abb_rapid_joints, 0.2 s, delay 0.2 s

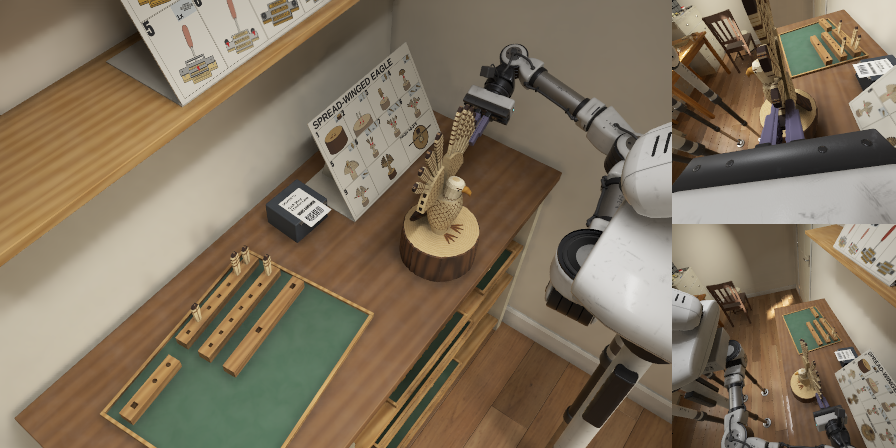R joints 87 95 -86 75 -20 106 89, 626 -261 1130, -5 91 -41, 100 5 -2, 6. Torso joints 673. Base. Camera 176 822 2209, 39 -50 -78, -79 -61 -1
MoveAbsJ [87.1,95.0,-86.2,74.9,-19.6,105.8,89.5], vmax, fine, tool0;
g_MoveTo 6.0;
Set_torso [672.6];
Set_base [0.0,0.0,0.0];

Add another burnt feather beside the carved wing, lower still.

MoveAbsJ [87.5,94.8,-86.2,76.4,-19.7,104.7,89.8], vmax, fine, tool0;
g_MoveTo 0.0;
Set_base [-0.1,0.3,0.0];
